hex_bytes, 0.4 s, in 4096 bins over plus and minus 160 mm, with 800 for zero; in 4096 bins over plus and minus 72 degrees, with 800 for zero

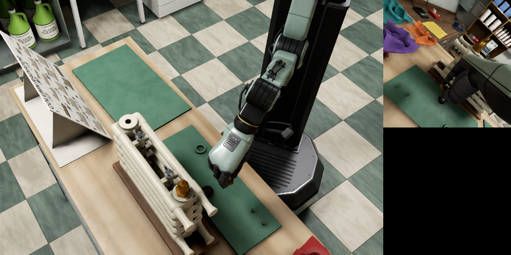R 101 975 572, -1 100 -1, -69 -2 -73, 10, tips 19 34 148, 22 74 150, 8 53 76, -13 50 69. Base. Camera 1126, 0 79 61, 100 0 0

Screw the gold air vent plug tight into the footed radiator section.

48188C5777F97F962BFFF8008008008008008008008107FF80081C7F3800800800
